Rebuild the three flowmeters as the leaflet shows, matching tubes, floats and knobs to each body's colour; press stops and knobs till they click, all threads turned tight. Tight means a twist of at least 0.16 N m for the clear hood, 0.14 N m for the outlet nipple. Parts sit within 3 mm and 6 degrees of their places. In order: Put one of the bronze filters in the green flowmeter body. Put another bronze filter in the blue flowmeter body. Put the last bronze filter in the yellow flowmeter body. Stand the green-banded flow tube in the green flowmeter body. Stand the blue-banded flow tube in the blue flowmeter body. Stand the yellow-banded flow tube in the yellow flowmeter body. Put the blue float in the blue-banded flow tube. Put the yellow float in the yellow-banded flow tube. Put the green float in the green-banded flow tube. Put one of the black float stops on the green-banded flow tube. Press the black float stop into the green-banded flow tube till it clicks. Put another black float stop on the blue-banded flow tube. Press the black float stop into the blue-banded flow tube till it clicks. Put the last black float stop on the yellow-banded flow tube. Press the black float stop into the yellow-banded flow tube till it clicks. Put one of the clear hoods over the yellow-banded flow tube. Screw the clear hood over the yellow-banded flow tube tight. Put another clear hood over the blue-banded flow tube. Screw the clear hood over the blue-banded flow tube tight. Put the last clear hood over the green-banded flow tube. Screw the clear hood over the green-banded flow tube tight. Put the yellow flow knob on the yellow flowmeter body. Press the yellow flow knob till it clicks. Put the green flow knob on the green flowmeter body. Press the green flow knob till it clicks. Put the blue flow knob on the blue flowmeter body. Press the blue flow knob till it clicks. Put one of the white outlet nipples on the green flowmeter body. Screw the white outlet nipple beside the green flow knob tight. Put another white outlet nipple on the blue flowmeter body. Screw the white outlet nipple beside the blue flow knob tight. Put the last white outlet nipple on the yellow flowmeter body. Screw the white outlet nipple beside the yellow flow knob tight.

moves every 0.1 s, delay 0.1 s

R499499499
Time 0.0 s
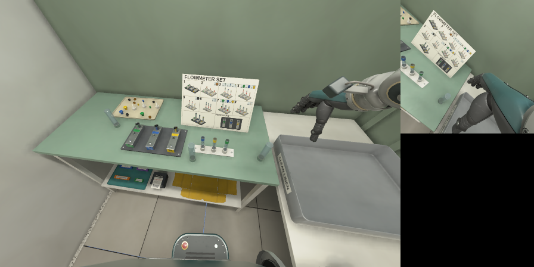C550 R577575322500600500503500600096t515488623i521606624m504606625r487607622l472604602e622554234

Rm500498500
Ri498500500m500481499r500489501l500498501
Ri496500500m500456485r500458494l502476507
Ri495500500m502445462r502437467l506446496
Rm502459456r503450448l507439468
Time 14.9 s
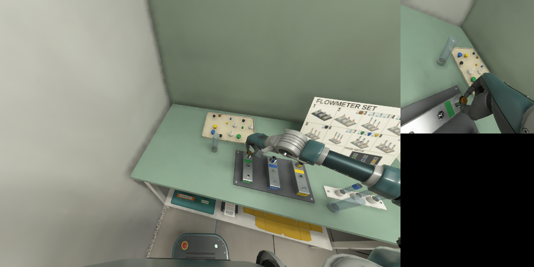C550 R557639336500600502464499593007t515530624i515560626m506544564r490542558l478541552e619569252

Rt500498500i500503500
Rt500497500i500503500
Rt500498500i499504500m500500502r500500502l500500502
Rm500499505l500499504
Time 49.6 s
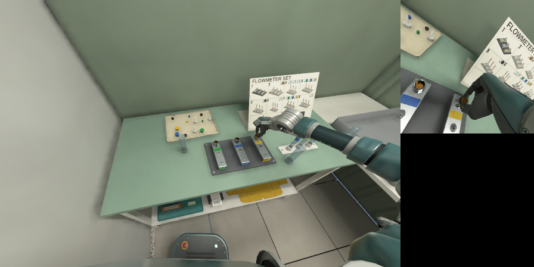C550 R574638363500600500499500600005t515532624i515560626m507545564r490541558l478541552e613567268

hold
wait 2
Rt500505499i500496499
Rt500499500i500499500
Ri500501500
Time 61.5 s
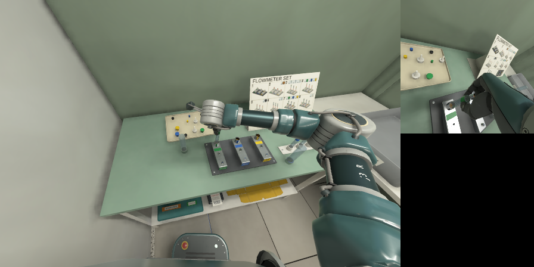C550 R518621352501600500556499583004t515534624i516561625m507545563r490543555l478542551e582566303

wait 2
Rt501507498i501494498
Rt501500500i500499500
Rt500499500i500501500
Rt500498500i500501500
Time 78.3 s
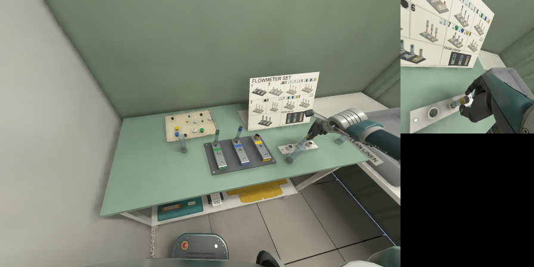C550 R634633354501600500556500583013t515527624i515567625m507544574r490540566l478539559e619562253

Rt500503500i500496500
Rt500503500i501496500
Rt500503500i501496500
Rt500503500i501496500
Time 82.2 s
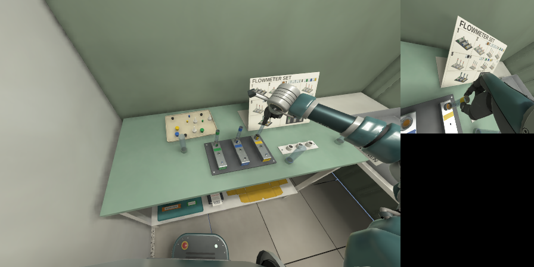C550 R575616363500600500556500583005t515533624i516560625m507545563r490542556l478541551e610561275

R498503500
R499504499
R499504498
R499504498
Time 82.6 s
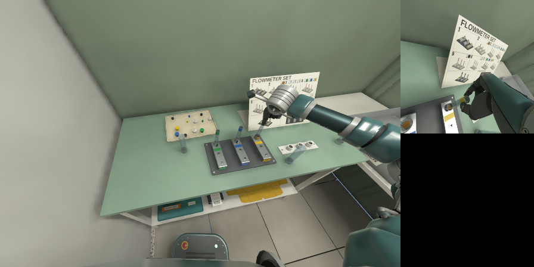C550 R575617364500600500556500583005t515533624i516560625m507545563r490542556l478541551e610562275

R499505499
R499505499
R499504499
R499503499
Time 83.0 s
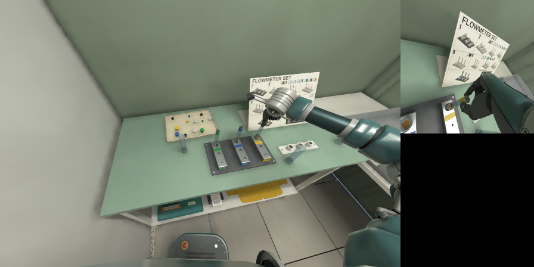C550 R575619364500600500556500583005t515533624i516560625m507545563r490542556l478541551e610562275

R499504499
R499503499
hold
hold
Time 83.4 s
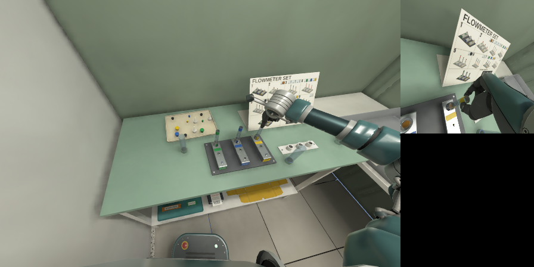C550 R575621364500600500556500583005t515533624i516560625m507545563r490542556l478541551e610563275

Rt501510497i502490497r499501500
Rt500503499i500497499r500501500
Rt500499500i500501500r500499500
Rt500499500r500499500
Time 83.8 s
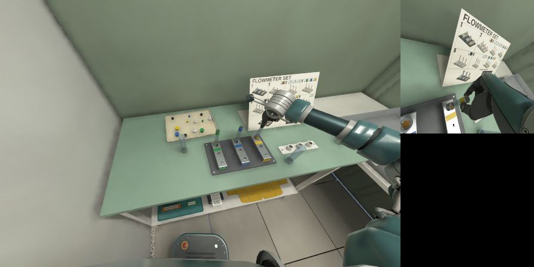C550 R575621364500600500556500583006t515532624i516561625m507545563r490543556l478541551e610563275

Rt500498500i500502500
Rt500498500
Rt500497500i499503500
Ri499503500m500500502r500500502l500499502
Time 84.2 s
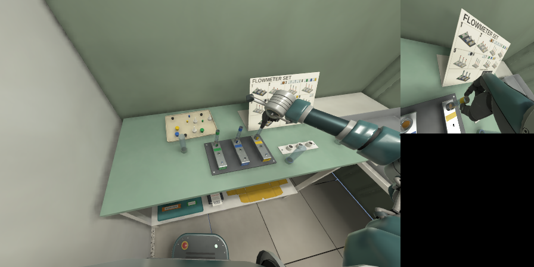C550 R575621364500600500556500583009t515530624i515563625m507545563r490542556l478541551e610563275

Ri500503500m500498506r500498503l500499504
Rt500499500m500499504r500499505l500499503
Ri500501500m499499506l501499505
Rm499500505r500500503
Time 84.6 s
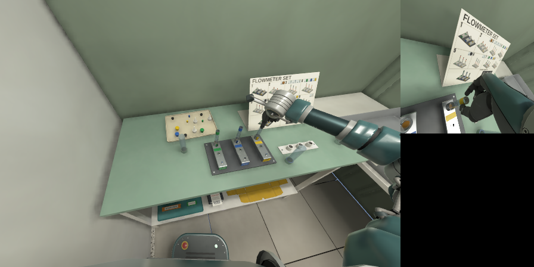C550 R575621364500600500556500583012t515528624i515566625m507544568r490540561l478540555e610563275

Rm500500505r500500502l501499504
Rm500500502r500500502l500500502
Rm500500502r500500502
R498495499r500500502
R498491499r500500502
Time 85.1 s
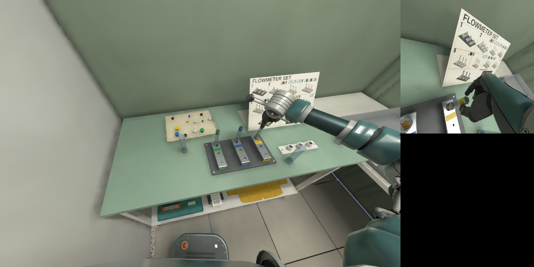C550 R575621364500600500556500583013t515527624i515567625m506543573r490540564l479539559e610563275

R499485499
R499482499
R499482499
R499485499
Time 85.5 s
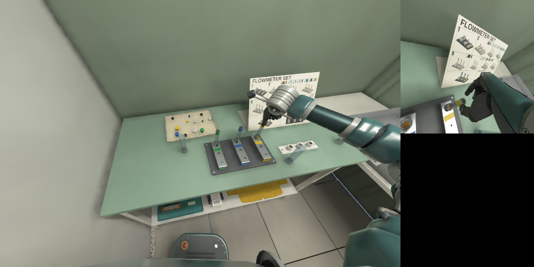C550 R575616364500600500556500583013t515527624i515567625m506543574r490540566l479539560e610561275

R499489499
R499492499
hold
hold
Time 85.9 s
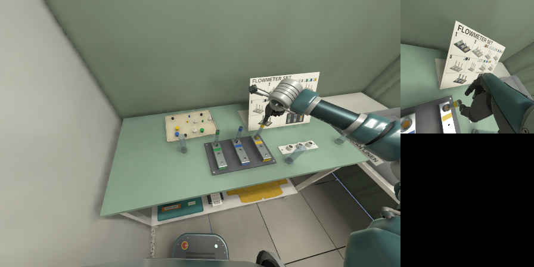C550 R575611364500600500556500583013t515527624i515567625m506543574r490540566l479539560e610560275

hold
B500500504
B500500515
B499500532
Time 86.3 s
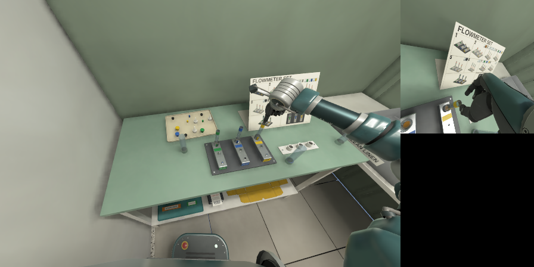C550 R575611364500600500556500583013t515527624i515567625m506543574r490540566l479539560e610560275

B499500549
R497499499 B499500561
B499500569
B499500573
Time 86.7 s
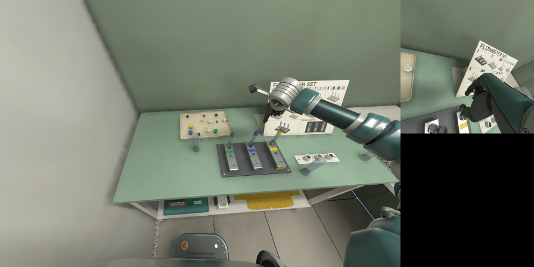C550 R575611364500600500556500583013t515527624i515567625m506543574r490540566l479539560e611560272

B499500572
B499500567
B499500557
B499500544
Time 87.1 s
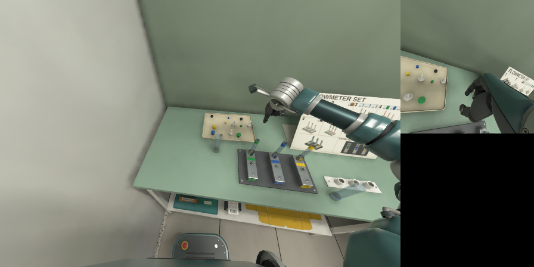C550 R575611364500600500556500583013t515527624i515567625m506543574r490540566l479539560e611560272

B500500528
hold
hold
hold
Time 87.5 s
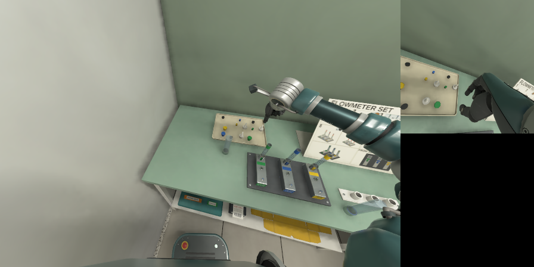C550 R575611363501600500556500583013t515527624i515567625m506543574r490540566l479539560e610560275

hold
hold
R498498499
R499494499t500502500i500497499
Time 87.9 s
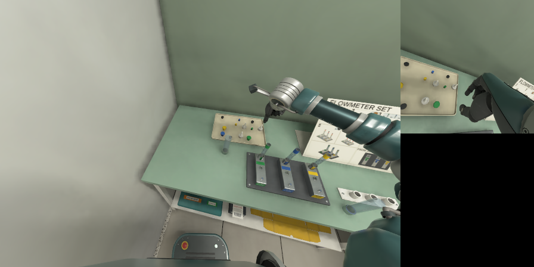C550 R575611364500600500556500583013t515527624i515567625m506543574r490540566l479539560e610560275

R499490501t501506499i501493498m500500499r500500498l500500498
R496492510500498500500t500501500i500498500m500500501r499500500l501500500
R492499520500496500500t500504499i500496499m500500499r500500499l500500499
R489511531500494500500t499497501i499503501m500500501r500500501l500500501
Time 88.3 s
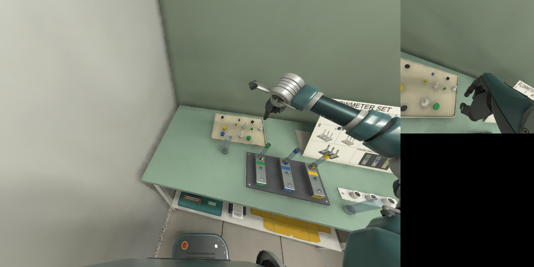C550 R574609367500600500555500584007t515531624i516563625m506543574r490540565l479539559e609559276

R487521537500492500500t500497501
R486527540500490499500
R486530539501490499500
R486531539501489500500i500501500
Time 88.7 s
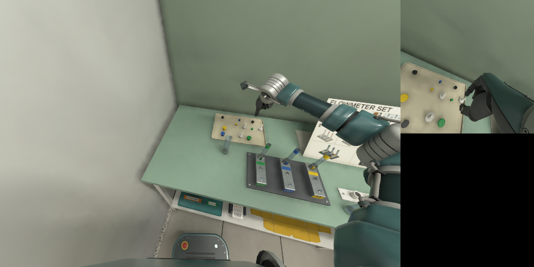C550 R570617382501600499544501590011t515528624i515565625m506543574r490540566l478539559e602562286

R487532538501489500500
R488530536501490500500
R489530532501491500500
R491527526501493500500
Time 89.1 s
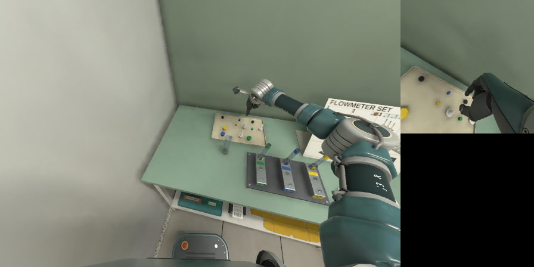C550 R565630397501600499531501595012t515528625i515566625m506543574r490540566l478539559e590568296

R493525520501495500500
R495521513501496500500
R497518506
R499513502
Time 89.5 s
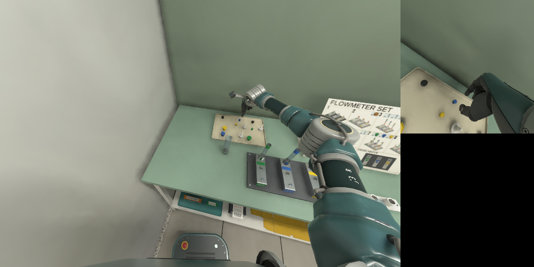C550 R563641405500600499524501597012t515528625i515566625m506543574r490540566l478539559e580574302

R499508499
R499503498501500499500
hold
hold
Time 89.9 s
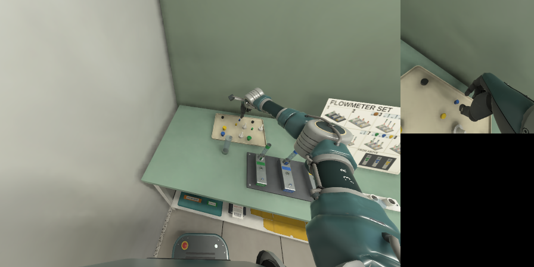C550 R563644405501600500523500597012t515528625i515566625m506543574r490540566l478539559e578576303

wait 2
R499499499
R499500499
R498503499
R497507499
R497513499
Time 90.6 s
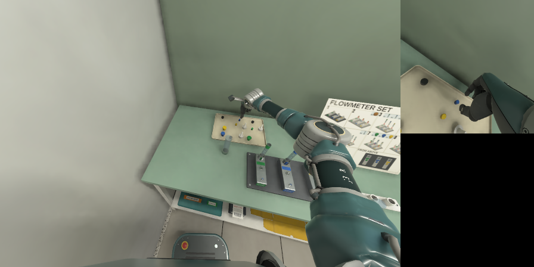C550 R563645406501600500523500597012t515528625i515566625m506543574r490540566l478539559e578576303

R497517499
R498518499
R498514499t500504500i500498500
R498509499t500506500i500496500
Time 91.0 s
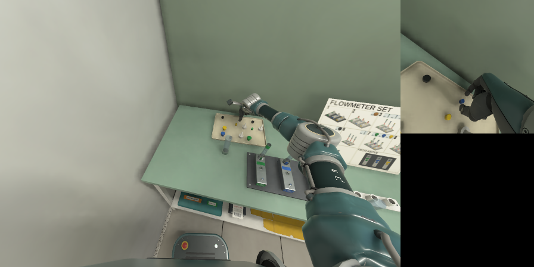C550 R562652406501600500523500597012t515528625i515566625m506543574r490540566l478539559e575579304

R499506498i500496500
Rt500505500i501496500
Rt500505500i501496500
Rt500505500i501496500
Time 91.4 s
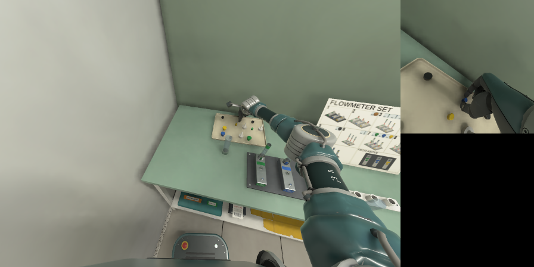C550 R562654406501600500523500597003t515534625i516561625m506543574r490540566l478539559e573581304

Rt500505500i500496500
Rt500503499i500497499
Rt500506498i500495498m500500497r500500497l501500498
hold
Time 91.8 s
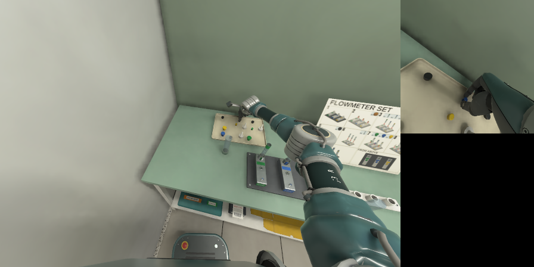C550 R562654406501600500523500597000t515536625i516559626m506543574r490540566l478539559e573581304

Rt501508497i501493498m500500497r500500497l501500497
Rt501508498m500500497r500500497
Rt501507498m500500497l500500498
hold
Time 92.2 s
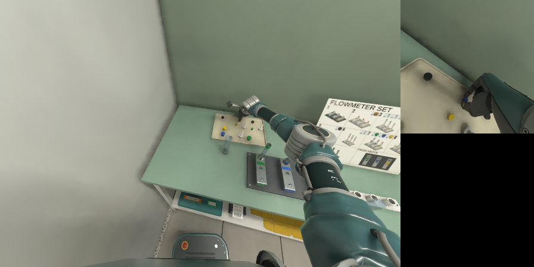C550 R562654406501600500523500597000t515537625i516559625m507544570r490540562l479539556e573581304

R499498498m500500497r500501498l500501498
hold
hold
hold
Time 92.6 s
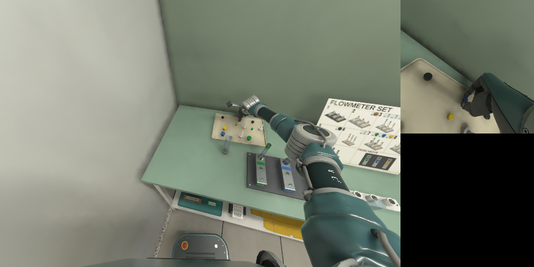C550 R562654406501600500523500597000t515537625i516559625m507544567r490541560l479540554e574581304

R499494498
R499488498
R500479498
R500473498
R499469498
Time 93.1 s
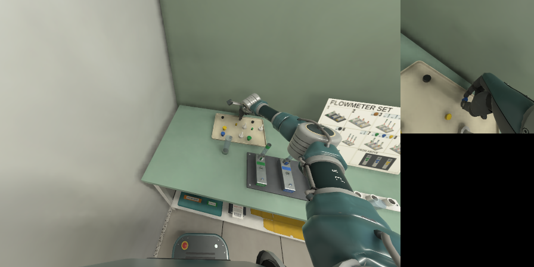C550 R562650406501600500523500597000t515537625i516559625m507544567r490541560l479540554e576579304

R498470498
R498474498
R499479498
R499485499
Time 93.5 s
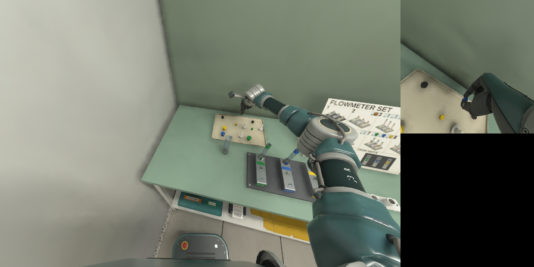C550 R562638406501600500523500597000t515537625i516559625m507544567r490541560l479540554e579573303

R499490499
hold
hold
hold
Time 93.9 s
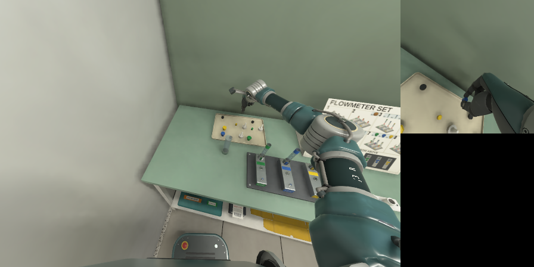C550 R562634406501600500523500597000t515537625i516559625m507544567r490541560l479540554e580571303

B500500498
B500500489
B501499472
B502499453
B502499442
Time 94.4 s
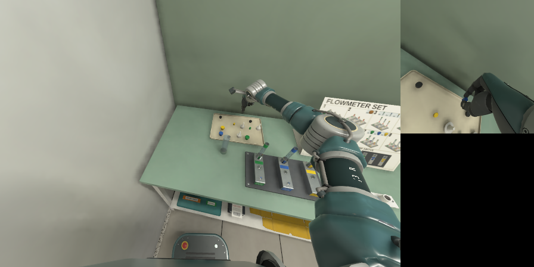C550 R562634406501600500523500597000t515537625i516559625m507544567r490541560l479540554e581571303

B502499440
B501498449
B501499465
hold
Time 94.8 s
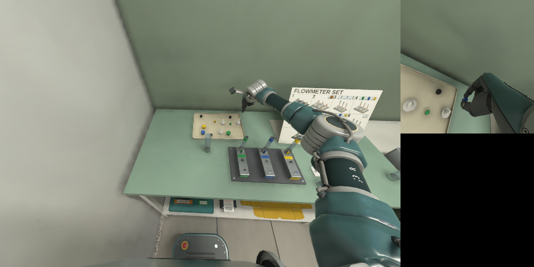C550 R562634406501600500523500597000t515537625i516559625m507544567r490541560l479540554e580571303

hold
hold
hold
hold
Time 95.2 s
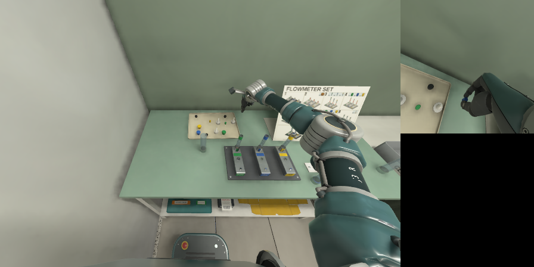C550 R562634406501600500523500597000t515537625i516559625m507544567r490541560l479540554e580571303

hold
hold
hold
R499498499
R499493498
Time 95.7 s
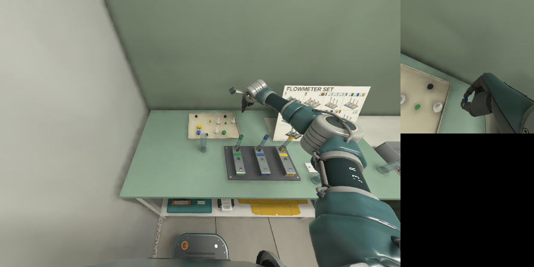C550 R562634406501600500523500597000t515537625i516559625m507544567r490541560l479540554e580571303

R499487497
R500480490500499500500
R502475481500497500500
R505472469500496500500
